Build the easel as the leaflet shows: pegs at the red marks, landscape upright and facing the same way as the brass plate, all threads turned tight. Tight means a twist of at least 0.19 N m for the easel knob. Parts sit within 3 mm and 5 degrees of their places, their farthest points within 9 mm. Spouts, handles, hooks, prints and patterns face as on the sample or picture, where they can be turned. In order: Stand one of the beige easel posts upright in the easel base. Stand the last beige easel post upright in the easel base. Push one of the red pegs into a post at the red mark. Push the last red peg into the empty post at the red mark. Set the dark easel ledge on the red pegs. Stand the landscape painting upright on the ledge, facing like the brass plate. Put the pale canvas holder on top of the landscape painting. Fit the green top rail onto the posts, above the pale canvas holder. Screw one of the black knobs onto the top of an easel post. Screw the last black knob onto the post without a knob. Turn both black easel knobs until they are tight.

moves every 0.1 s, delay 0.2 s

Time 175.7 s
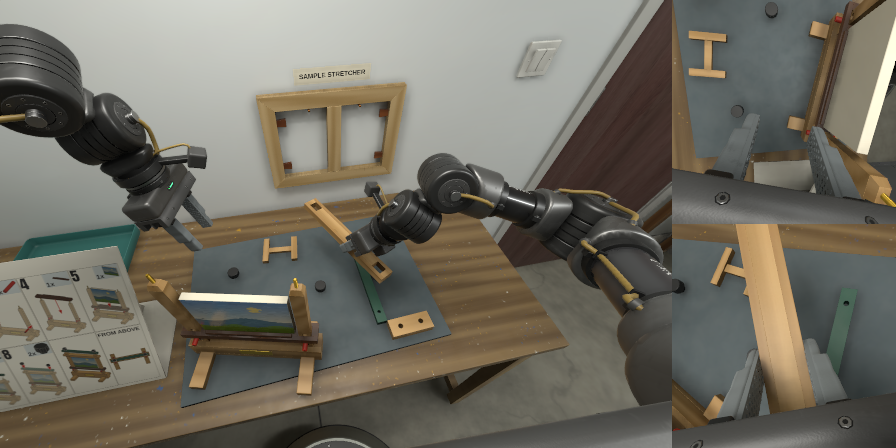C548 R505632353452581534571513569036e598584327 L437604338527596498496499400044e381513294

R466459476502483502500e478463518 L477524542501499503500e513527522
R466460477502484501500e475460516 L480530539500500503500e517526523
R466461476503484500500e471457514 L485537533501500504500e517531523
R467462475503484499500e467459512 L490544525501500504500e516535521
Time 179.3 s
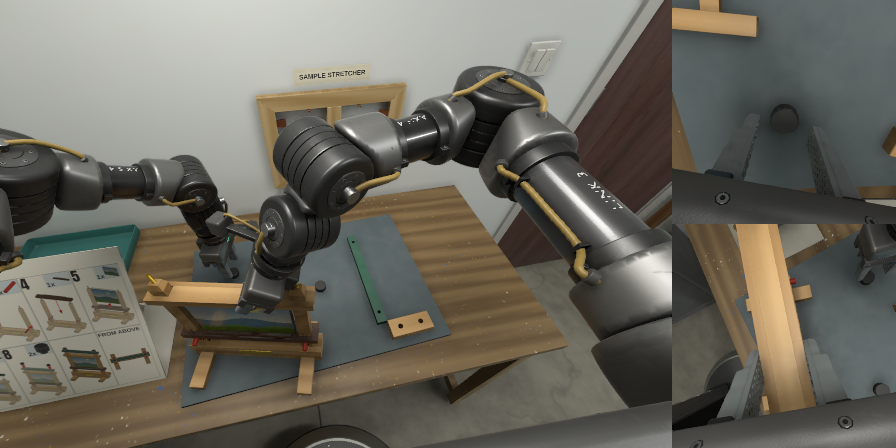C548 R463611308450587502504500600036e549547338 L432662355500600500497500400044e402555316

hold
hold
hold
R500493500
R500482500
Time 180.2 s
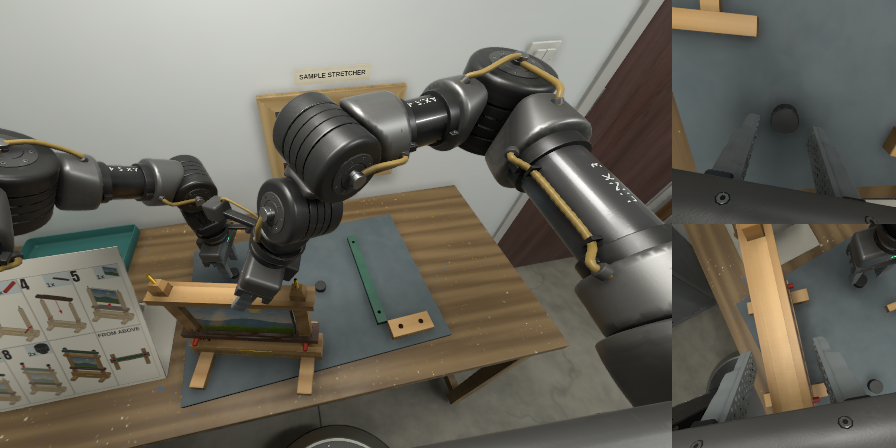C548 R465602310450587504510500600053e552540338 L432662355500600500497500400044e402555316

R532503536501518501488e533498502
R533514535501519501500e532505502
R532523532501519502500e528512501
R531529529501519502500e525510500
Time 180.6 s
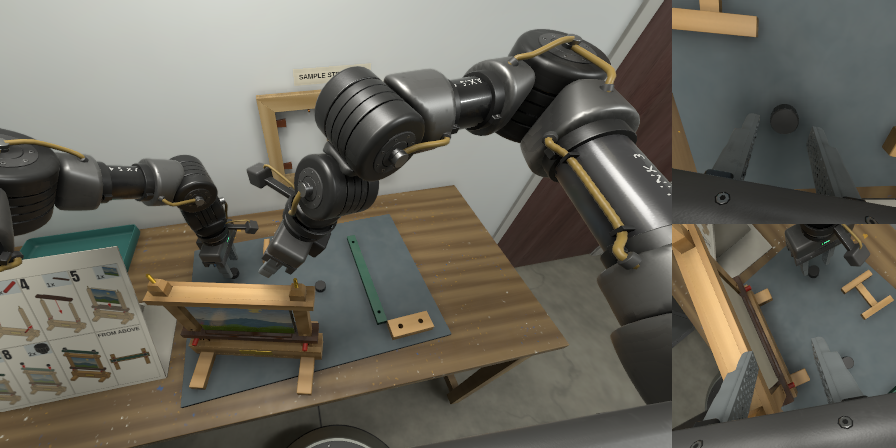C548 R477603324452586518534499594041e564539338 L431662355500600500497500400044e402555316

R530533526501519501500e519512500
R530535524501519501500e516521501
R529539522502520502500e515530500
R529541520502519502500e515532499
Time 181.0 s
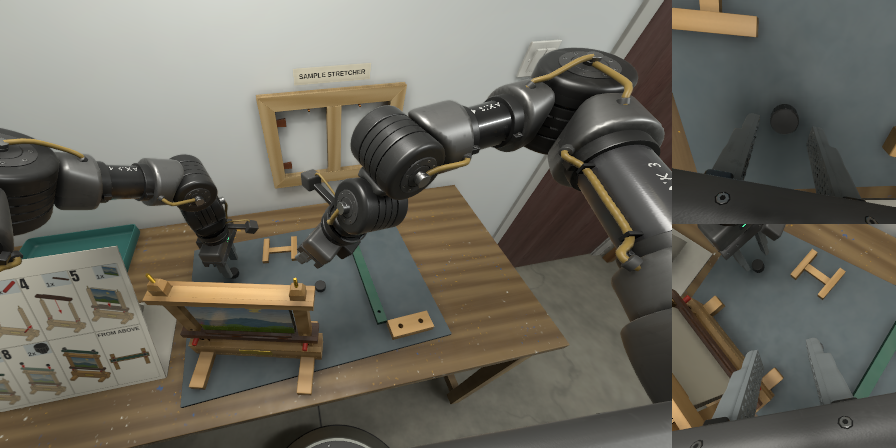C548 R489614335456584531556499583041e572543339 L431662355500600500497500400044e402555316

R529542519502519502500
R529543518502519502500
R528543517503519502500
R529545515503519502500e515544490
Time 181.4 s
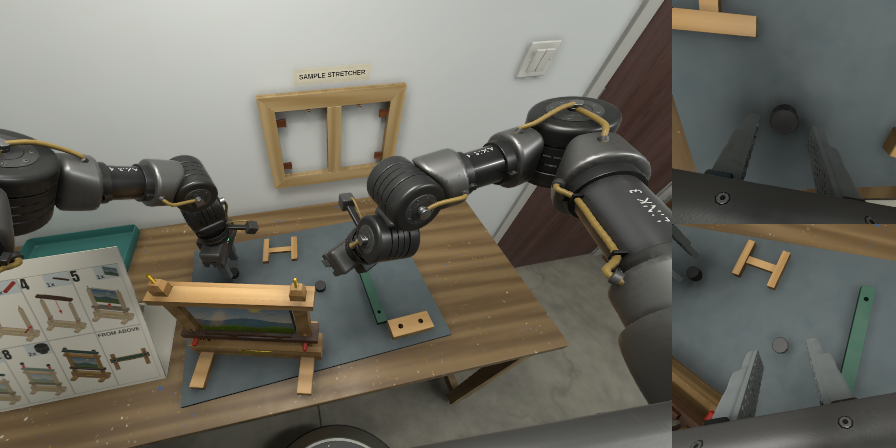C548 R501632343464582544577500563041e579557338 L432662355500600500497500400044e402555316

R529545515503519502500e516542488
R529544514504518501500
R526537512504515501500
R520529509503512501500
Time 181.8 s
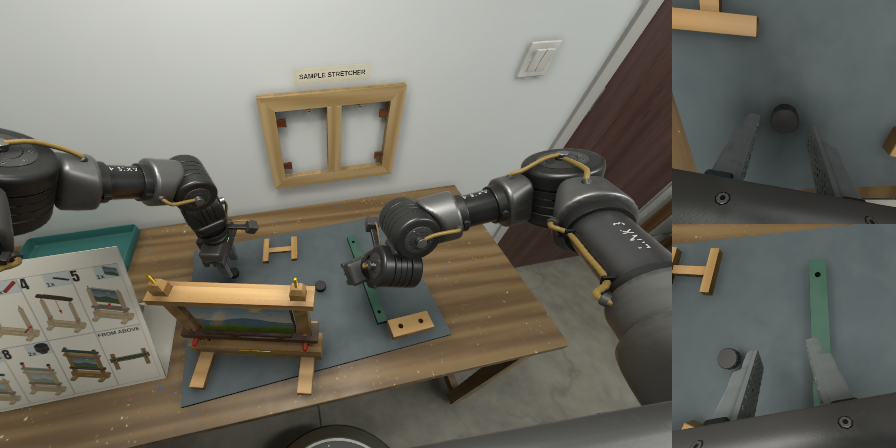C548 R515654351478579558593500536041e587578333 L431662355500600500497500400044e402555316

R513518506502508501500
R506508502
hold
R499499500
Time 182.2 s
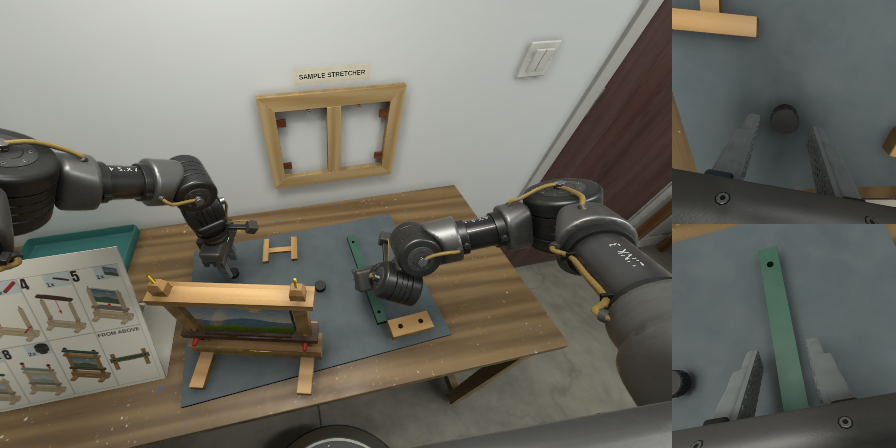C548 R521663354485577562597500524041e591585329 L431662355500600500497500400044e402555316

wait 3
R499500500
hold
R499500500
hold
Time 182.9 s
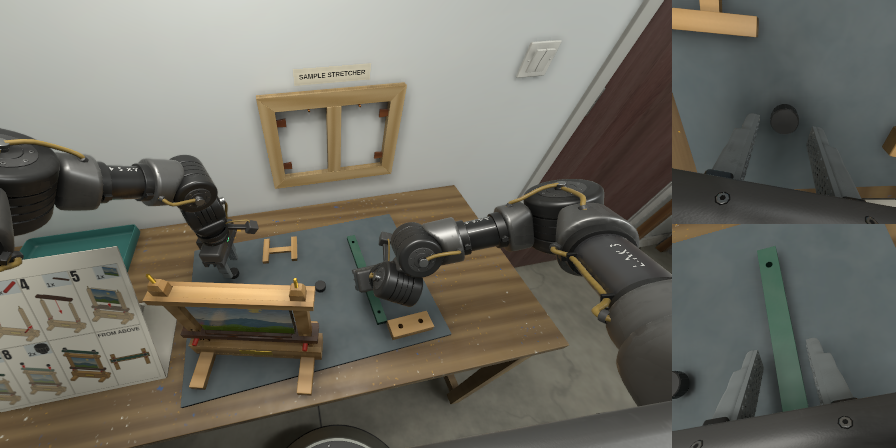C548 R521663354484577562597500524041e591585329 L432662355500600500497500400044e402555316

hold
R499507502
R499514504
R499517505e499502500
R499515505e498500501
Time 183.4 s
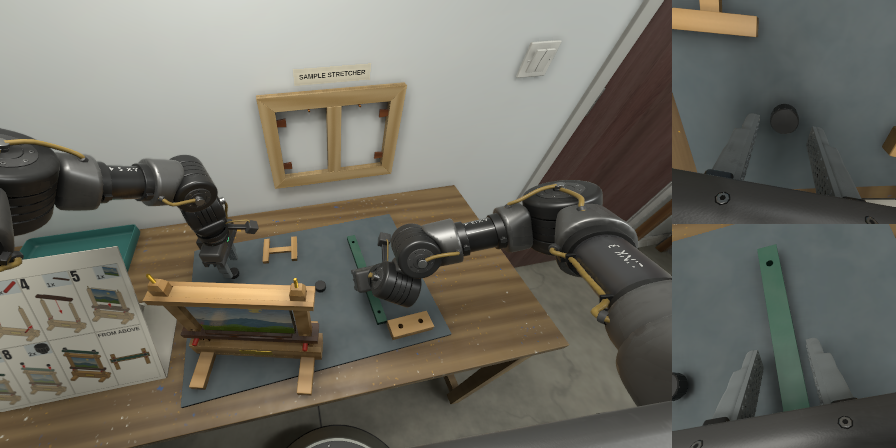C548 R520666355485577562597500524041e591586329 L432662355500600500497500400044e402555316

R498509503
hold
hold
R501500500501500500475
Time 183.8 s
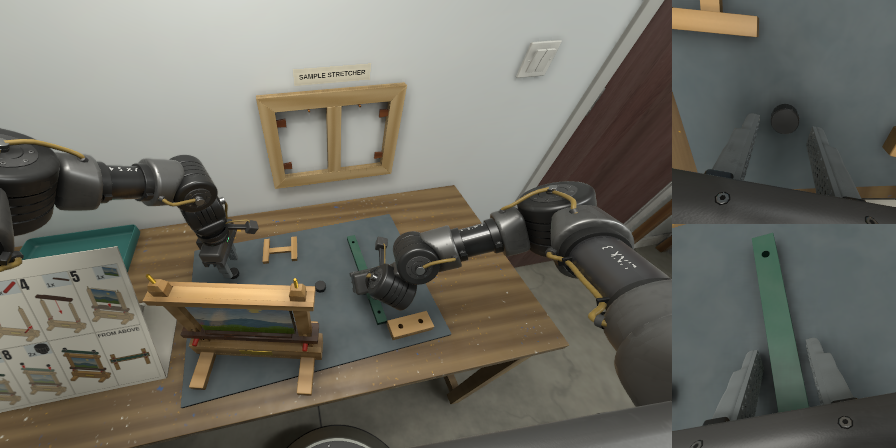C548 R520670356485577562597500524041e590586329 L432662355500600500497500400044e402555316

hold
R500500500
hold
hold
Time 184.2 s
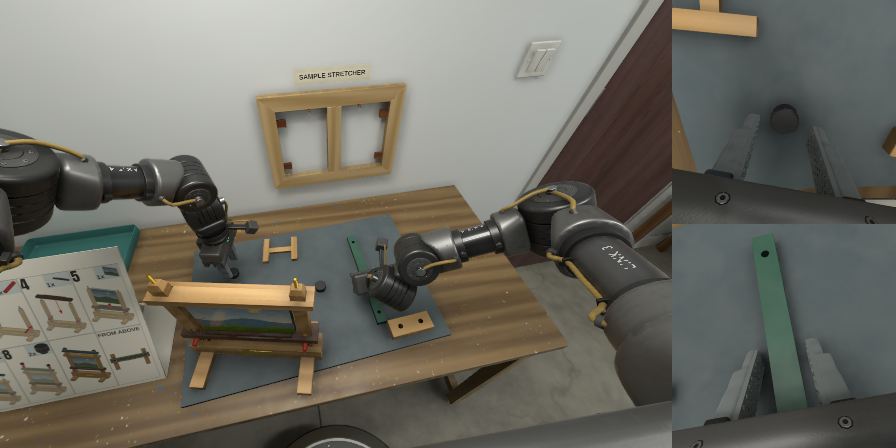C548 R520670356485576563597500524032e590586329 L431662355500600500497500400044e402555316

hold
hold
hold
R500500500500500500504
hold
R501500499
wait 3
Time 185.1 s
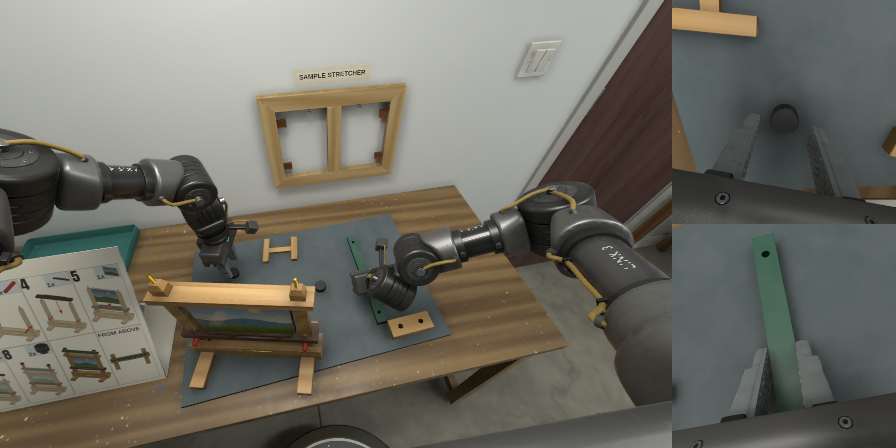C548 R520670356485576563597500524023e591586329 L432662355500600500497500400044e402555316

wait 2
R500489500
R499477499499498500500
R494467495497494499500e501484507
R489461490495489499500e496473510
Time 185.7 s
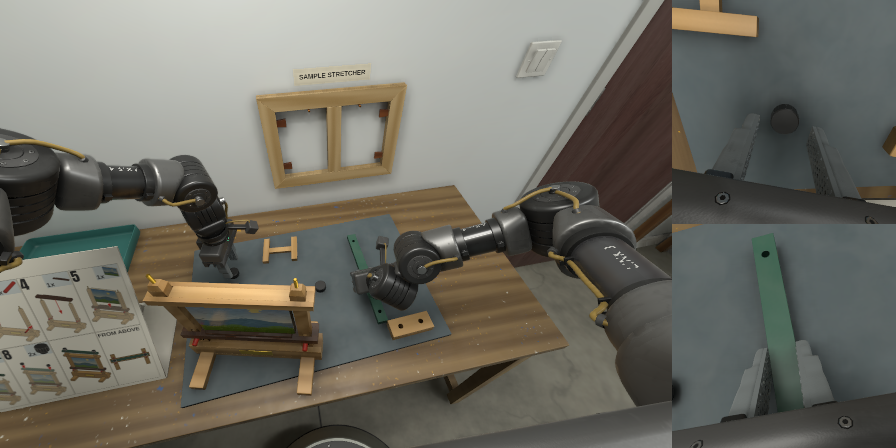C548 R520665356484577562597500525023e592585329 L432662355500600500497500400044e402555316

R484456486494485498500e494465513
R483454484494483498500e494462511
R481453483494482498500e494460510
R480453481495482499500e494460508
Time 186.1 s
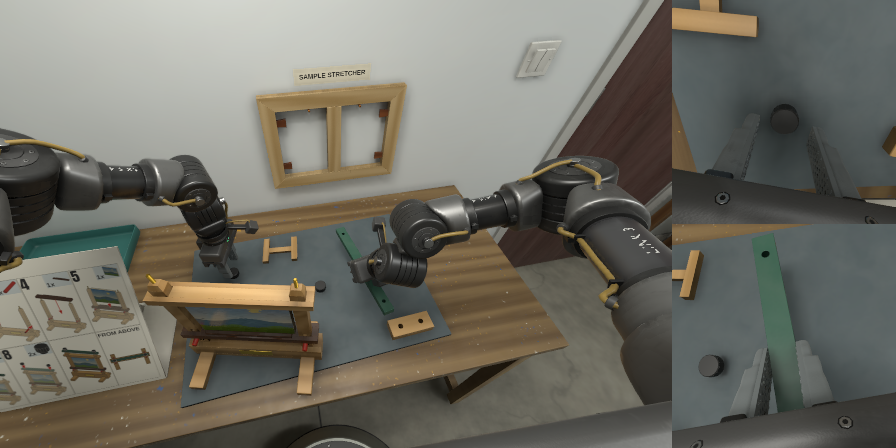C548 R514647350474581552590501544023e590572333 L432662355500600500497500400044e402555316

R479454480496482500500e494461505
R478456478497482500500
R476456478498482500500
R475456477499482501500
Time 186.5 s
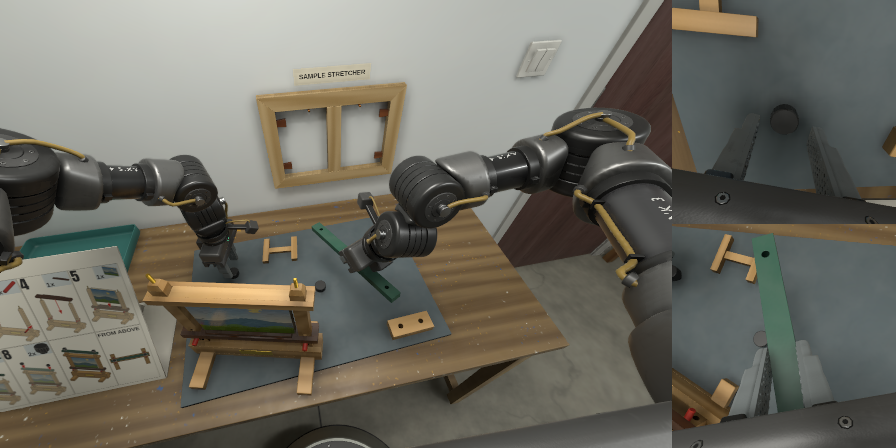C548 R506628342462584539575503566023e588556336 L432662355500600500497500400044e402555316

R474458476499483502500
R472459475499483502500
R470460475500483502500
R469462476501483502500
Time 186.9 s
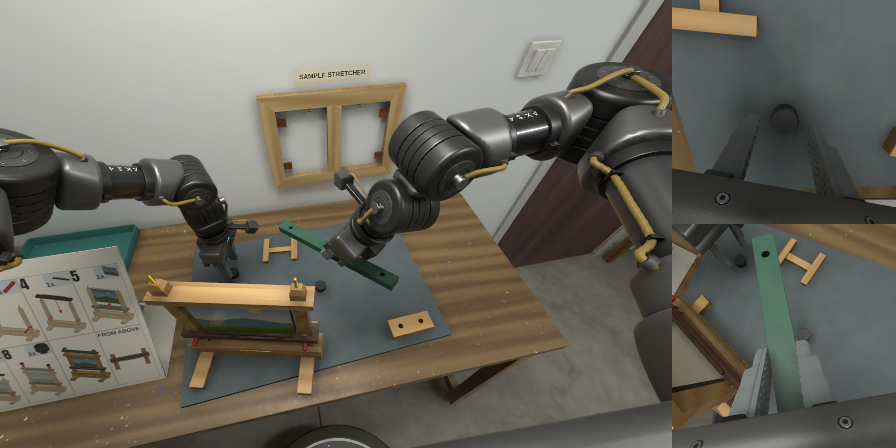C548 R494610332452584527556506583023e583543337 L431662355500600500497500400044e402555316

R467464476502483503500
R464465475502483503500e477477499
R461471475502484503500e471481499
R459477475503485504500e468488499
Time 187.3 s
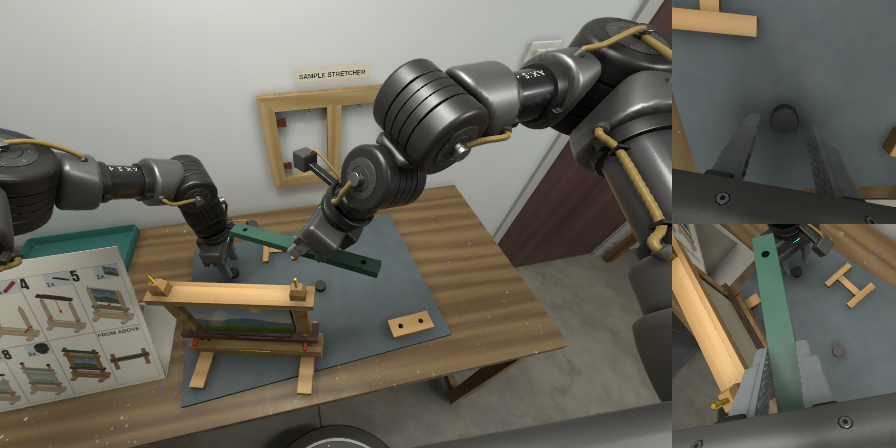C548 R482596323445582517536505593023e577535337 L432662355500600500497500400044e402555316

R458488475503486504500
R458497476503487504500
R467506482502489503500
R478510488502492503500
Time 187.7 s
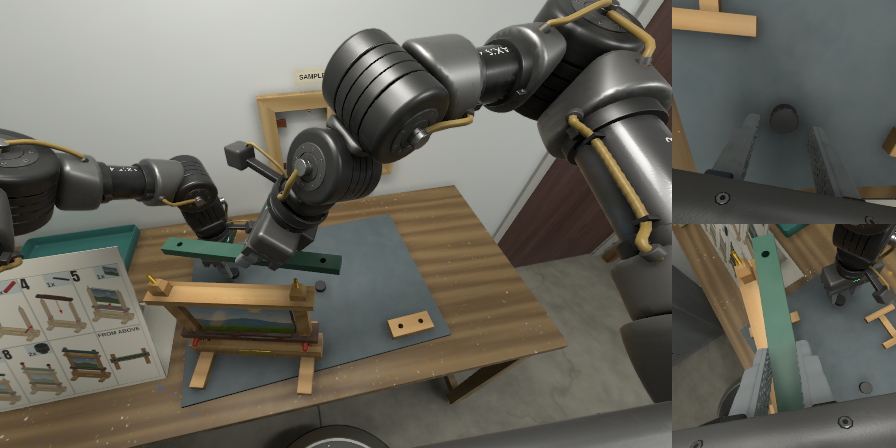C548 R463588311438578506512502599023e559531337 L432662355500600500497500400044e402555316

R490507494
R498502498
hold
hold
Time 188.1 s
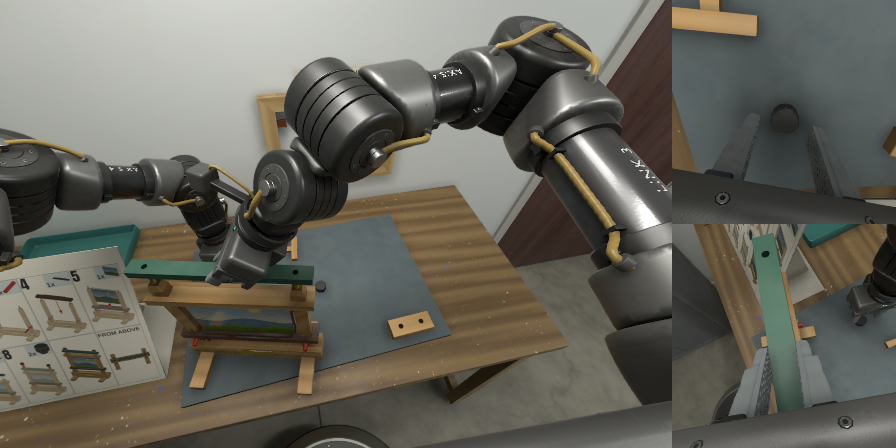C548 R456591308436577503505500600023e553535337 L432662355500600500497500400044e402555316

R498501500500499500500
R498503499500498501500
R499502499
R500501500
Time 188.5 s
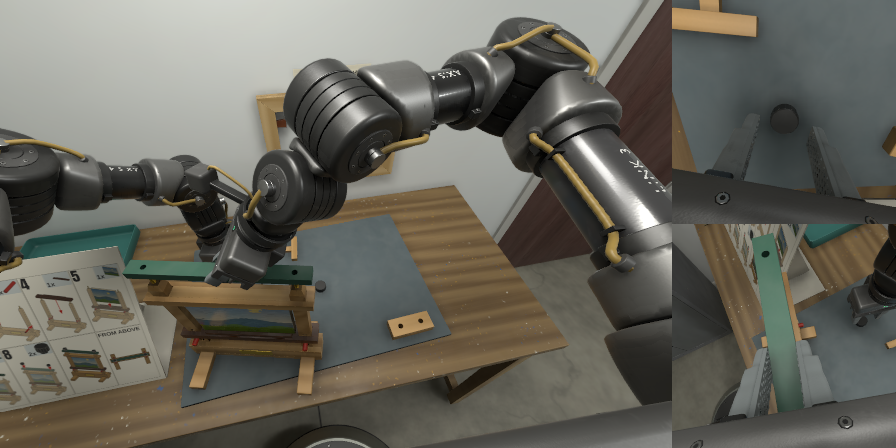C548 R456591308436577503504500600023e553535337 L432662355500600500497500400044e402555316

R500502500
R500506499
R500508499
R501510500
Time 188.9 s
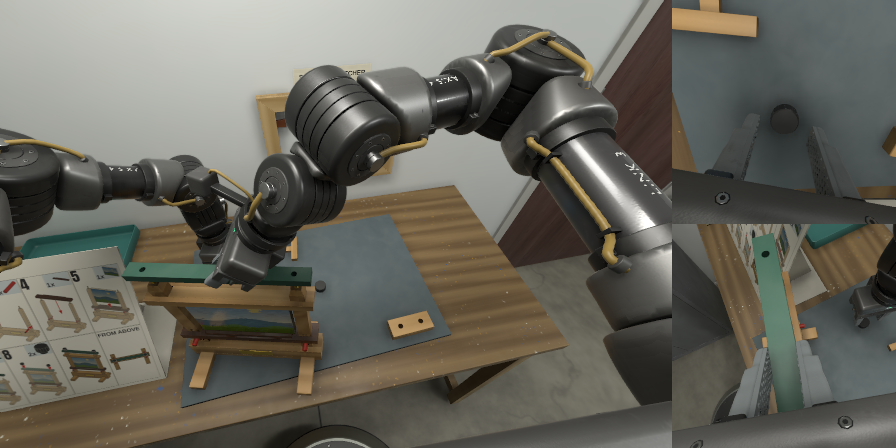C548 R456593308435576502504500600023e553537337 L431662355500600500497500400044e402555316

R501511500
R501511500
R500507500
hold
